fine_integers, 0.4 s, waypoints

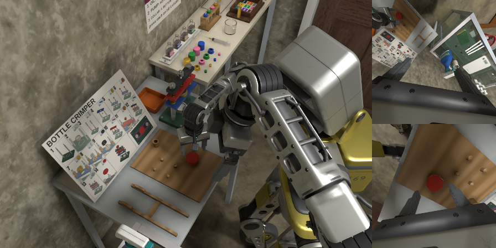R 342 -224 866, 0 0 -100, 97 24 0, 72. L 316 119 1349, 29 -1 -96, 0 100 -1, 110. Base. Camera 386 533 1953, -1 -63 -78, -100 3 0
34228,-22372,86600,-19303,-24745,-15,7164,31608,11934,134905,-77,28448,-85,11000,0,0,0

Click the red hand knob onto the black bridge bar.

34341,-22459,81240,-19593,-24671,12,7164,31628,11954,134897,-78,28448,-85,11000,-4,7,1
